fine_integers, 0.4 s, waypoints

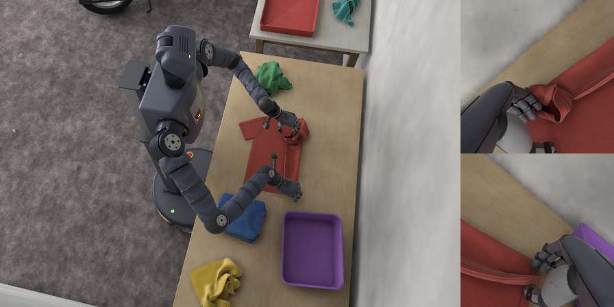R 561 -144 804, 11 0 -99, 99 -2 11, 30, tips 15 24 124, 21 69 126, 4 69 125, -12 68 122, -27 70 110. L 508 170 806, 13 0 -99, -99 1 -13, 48, tips 17 -9 125, 21 -77 125, 4 -67 125, -13 -69 122, -28 -71 110. Base. Camera 453 -776 2382, -12 44 -89, 98 21 -2
56085,-14362,80380,21834,21456,1130,2967,1540,2446,12418,2110,6929,12566,395,6897,12531,-1224,6825,12184,-2742,7044,10951,50760,16953,80607,-21421,21646,-1474,4794,1687,-920,12458,2136,-7697,12546,366,-6730,12507,-1287,-6894,12198,-2802,-7051,10951,0,0,0

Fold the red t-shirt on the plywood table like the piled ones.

56138,-14369,80367,22104,21726,645,2851,1543,2510,12397,2102,6825,12517,388,6817,12515,-1223,6862,12192,-2728,7068,10946,50760,16884,80583,-21673,21902,-931,2902,1479,-2459,12407,2101,-6883,12496,432,-6808,12537,-1294,-6909,12196,-2793,-7072,10948,-3,0,4
